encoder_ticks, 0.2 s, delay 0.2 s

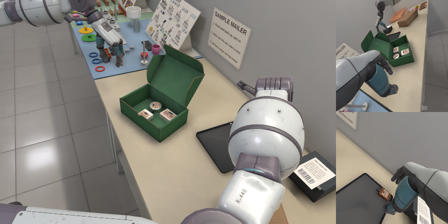R joints 130 54 -93 76 71 -60 36, 950 -439 109, 0 -1 -100, 99 -14 0, 84, tips 22 6 153, 30 111 155, 6 110 154. L joints 121 58 -74 103 104 -68 -24, 743 203 153, 0 0 -100, -39 92 0, 23, tips 21 -28 153, 22 -88 155, 9 -54 92. Torso joints 275. Base. Camera 285 -591 690, 53 51 -68, 73 -68 6
3530,2661,994,2916,2855,1368,2455,84,22,6,153,30,111,155,6,110,154,3422,2703,1209,3217,3232,1279,1774,23,21,-28,153,22,-88,155,9,-54,92,275,0,0,2048

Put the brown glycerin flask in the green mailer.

3516,2637,967,2876,2806,1375,2546,85,22,5,153,30,110,155,6,110,154,3424,2704,1211,3219,3234,1278,1775,23,21,-28,153,22,-89,155,9,-55,92,273,0,0,2048
